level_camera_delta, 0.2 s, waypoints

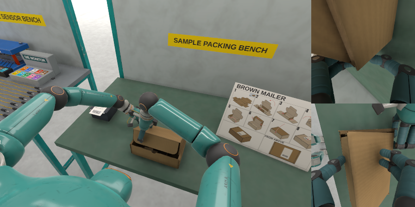R -56 619 512, -11 97 20, 35 -15 92, 69, tips 0 -45 142, 12 41 143, -12 41 143. L -32 714 646, 73 68 -7, -59 68 44, 21, tips 0 20 129, 12 -18 130, -12 -19 131. Base. Camera 752, -1 65 76, 100 1 0

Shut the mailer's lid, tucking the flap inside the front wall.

R501507504500500500483t500506499i500500500m500500500 L500501500500500500501t500500500i500500501m500500500 B500500500
